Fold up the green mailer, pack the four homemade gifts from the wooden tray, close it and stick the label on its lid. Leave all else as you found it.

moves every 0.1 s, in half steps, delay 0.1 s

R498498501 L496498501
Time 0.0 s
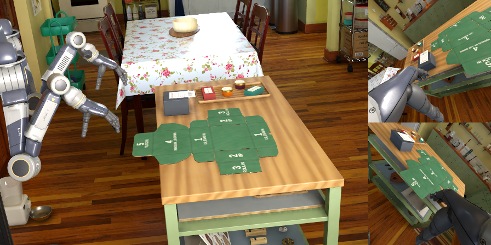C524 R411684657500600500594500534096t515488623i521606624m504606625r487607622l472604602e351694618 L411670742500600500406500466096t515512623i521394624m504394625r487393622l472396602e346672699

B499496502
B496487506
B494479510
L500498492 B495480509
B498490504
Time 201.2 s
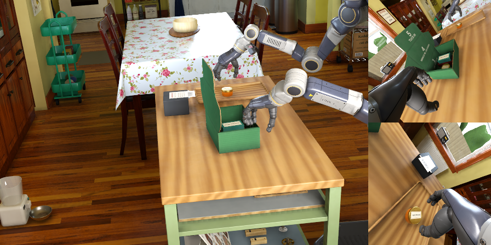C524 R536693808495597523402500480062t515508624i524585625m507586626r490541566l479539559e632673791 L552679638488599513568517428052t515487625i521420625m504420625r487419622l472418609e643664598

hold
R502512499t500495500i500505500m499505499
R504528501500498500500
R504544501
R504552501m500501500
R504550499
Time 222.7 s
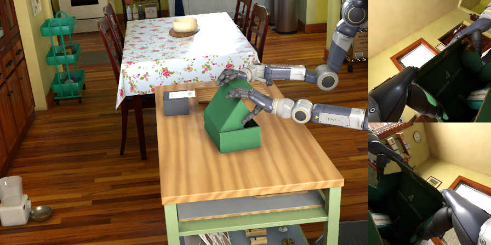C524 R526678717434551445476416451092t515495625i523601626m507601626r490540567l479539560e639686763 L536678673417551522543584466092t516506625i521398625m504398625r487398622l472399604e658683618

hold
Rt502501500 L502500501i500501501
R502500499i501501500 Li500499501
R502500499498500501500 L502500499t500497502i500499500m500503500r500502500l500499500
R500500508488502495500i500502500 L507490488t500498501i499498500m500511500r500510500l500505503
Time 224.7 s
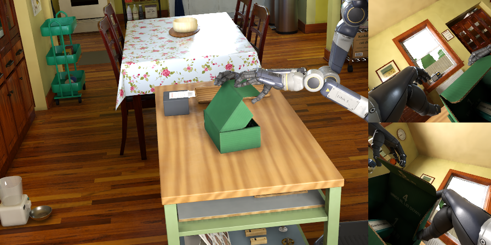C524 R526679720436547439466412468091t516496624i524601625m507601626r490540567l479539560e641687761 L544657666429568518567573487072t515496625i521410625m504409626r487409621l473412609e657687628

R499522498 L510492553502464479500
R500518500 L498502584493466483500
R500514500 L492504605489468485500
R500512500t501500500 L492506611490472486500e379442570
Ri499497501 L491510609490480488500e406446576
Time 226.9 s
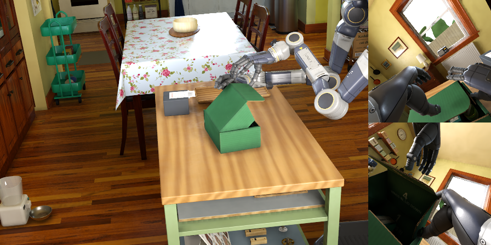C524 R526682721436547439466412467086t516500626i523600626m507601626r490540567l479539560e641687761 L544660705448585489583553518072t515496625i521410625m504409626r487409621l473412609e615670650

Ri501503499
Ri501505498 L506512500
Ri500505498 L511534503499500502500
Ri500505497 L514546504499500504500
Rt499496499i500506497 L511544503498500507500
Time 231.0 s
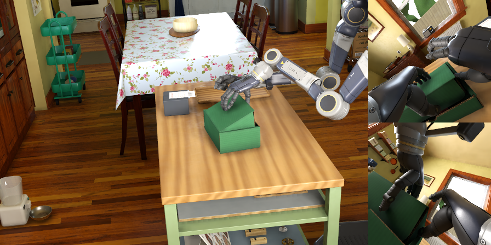C524 R526683721436547439466412467085t516501626i523601626m507601626r490540567l479539560e641687761 L537688703477597495595523521074t515496624i521408626m504407626r487409621l473411609e617672650

R498478515 L546512494502500491500
R495466525 L542512500504500486500t500503500m499508499
R494458535t498496500 L532516503505500482500t500504500
R492460544t497496500 L522518504503500482500t500504500i500498500
R491464547t498497500 L513518502502500485500i500496500m500504500
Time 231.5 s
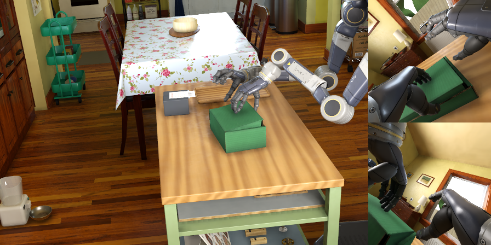C524 R524676726436547439466412467091t517496625i523601626m507601626r490540567l479539560e639686763 L546691702485599498597515521067t515494625i521414626m504412625r487409621l473411609e620675648

R493472538 L509514502m500503500
R497482524 L506508500501500496500m501502500
R499492511 L506506500m501501500
R501496504 L504504499501500498500m501500500
hold
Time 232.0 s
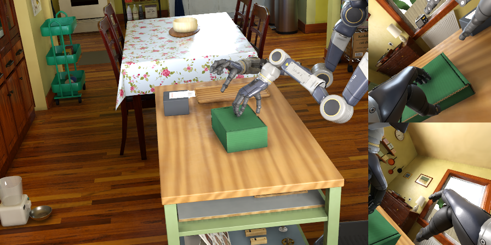C524 R522670734436547439466412467094t515493625i523601626m507601626r490540567l479539560e636684766 L548693702492600498597508521070t515496625i521410626m504413625r487409621l473410609e620674649

Lm500500501
Lm500499501
hold
Lm501498501
hold
R501500496 Lm501497501
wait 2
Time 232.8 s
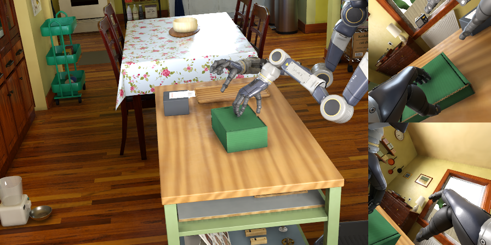C524 R522670734436547439466412468094t515493625i523601626m507601626r490540567l479539560e636684766 L548693702493600499597508522070t515496625i521410626m504412625r487409621l473410609e620674649

R501500502500502500500i500501500 L502500501m500500501r500501500l499500500
R497500518501510496500t500508500i500494500m500491500 L502480501t500491500i500508500m500505500r500505500l500504500
R491502538503522491500t500511500i500491500m500489500 L502456499t500490500i500510500m500505500r500506500l500504500
R485504567508538485500t499510500m500489500 L503440495500504500500t500496500i500504500m500505500r500506500l500501499
R480506592509552481500t499509499m500488500 L505442488500508500500t500497500i500503500m500504500r500505500l499498499
R476504601508556479500t500510500i500494499m500488500 L507456469499518498500t500497500m500502500r500505500l499500498
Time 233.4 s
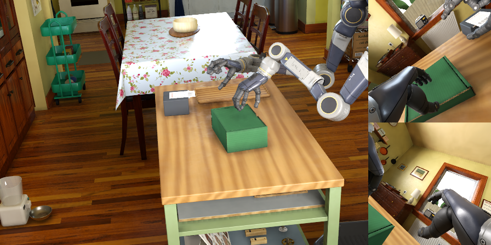C524 R519672744430553452455415472073t515503625i523592627m506591626r490540567l479539560e639685766 L548685702493600499598507520056t515488625i521418626m504416626r487415621l473417611e617672650

R475504597508554479500t500510500i500491500m500488500 L508472450499530498500t500498500m500502500r500503500l499495498e508504452
R475504591509552481500t500511500i500491500m500488500 L510484422499548496500t500498500i500502500m500502500l499500498
R475504583509548483500t500509500i500490500m500489500 L512486396498564494500t500501500i500501500m500501500
R485500553507532489500t500509500i500490500m500494500 L514490374500576494500t500501500
R498498520503514497500t500503500i500488500m500497500 L517492363500586494500i500499500
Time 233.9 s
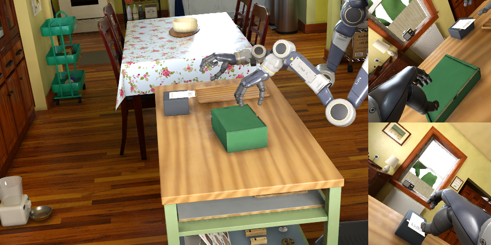C524 R512674772428569492431428495043t515518625i523581626m506572626r490540567l479539560e638685766 L550678686496600499599504484051t515486625i521420626m504420626r487419621l472416609e622674636

Rt500503500i500493500 L517492376499580496500
Rt500501499i500498499m500498499 L514494402499564498500
Rt500507499i500497499m500496499r500500498l500500499 L509498434499544498500
Rt500502500m500499500r500500499 L505498463499526498500t500499500
Rt500504499i500495499m500498499r500500499 L504500484499512498500
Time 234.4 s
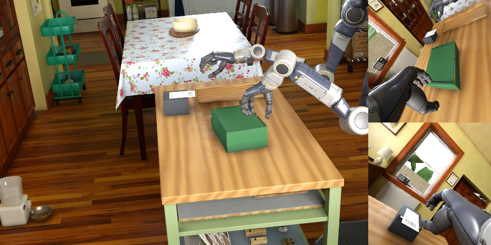C524 R512674774429570498430429498030t515524624i523570625m506567625r490540566l479539560e637685765 L553676656499600501570501428053t515487625i521420626m504420626r487419621l472417609e628673620

Rt500499500i501500500m500502500r500500501 L503500495
R502498499
Ri500502501
hold
hold
hold
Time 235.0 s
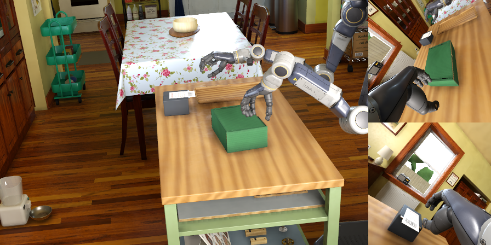C524 R511674774429570498430429498028t515525624i524569626m506568625r490540566l478539559e637685765 L554676654500600500566500425052t515487625i521420626m504420626r487419621l472417609e628672619

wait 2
R502526499501500510500
R501550498499498519500e532508522 L502500501
R502548499499500517500e528504531
R501532504499502511500
R500524500500500506500 L502498501
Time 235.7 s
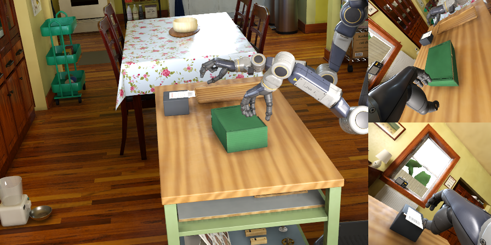C524 R511682774422563498437422498028t515525624i524569626m506568625r490540566l478539559e642686768 L554677654500600500566500425052t515487625i521420626m504420626r487419621l472417609e628672619

R499520496500498506500e501498510
R498520499500500506500e498500499
R498520501500502506500e496502487
R498518501500500506500
R499518498500500506500
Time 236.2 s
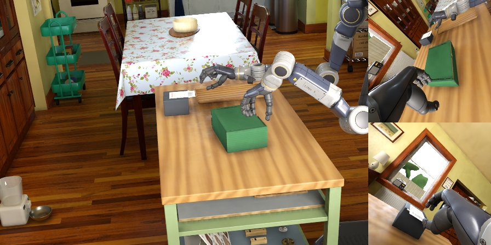C524 R510688774419558498442419498028t515525624i524569626m506568625r490540566l478539559e643686770 L554677654500600500566500425052t515487625i521420626m504420626r487419621l472417609e628672619

R499520498500500508500
R500520500500500508500
R489522499500502506500
R471528500
R458522500
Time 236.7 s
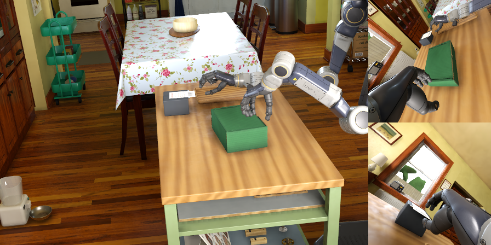C524 R508694774415553498447415499028t515525624i524569626m506568625r490540566l478539559e640686761 L554676654500600500566500425052t515487625i521420626m504420626r487419621l472417609e628672619

R456508501
R464500498e458480506
R479498498e471484507
R490498501
R494496500
